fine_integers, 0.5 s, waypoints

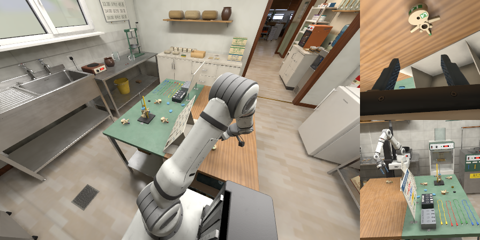R -87 -509 147, 46 -26 -85, 49 87 0, 66. Base. Head -68 43. Camera -46 73 777, 28 -68 -68, -93 -38 0
-8704,-50941,14715,6673,25144,-1835,6639,0,0,0,-11835,7427

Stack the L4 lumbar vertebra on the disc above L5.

-10496,-49337,6325,1610,25115,-503,6639,-2,4,6,-11826,7427
